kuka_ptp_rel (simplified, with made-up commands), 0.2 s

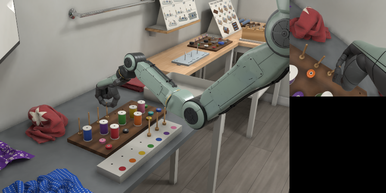R joints -14 34 77 9 -72 -13, 764 224 74, 5 3 -100, 89 46 6, 0, tips 22 45 128, 25 64 130, 8 53 79, -14 49 71. Torso joints 570. Base. Camera -435 684 701, 80 -43 -41, -47 -88 1

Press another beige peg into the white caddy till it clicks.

PTP_REL {A1 -0.03, A2 0.14, A3 0.97, A4 -0.08, A5 -1.08, A6 0.21}
GRIP(0.1)
SET_middle({middle_x 0.0, middle_y 1.1, middle_z -1.6})
SET_ring({ring_x 0.0, ring_y 0.9, ring_z -2.0})
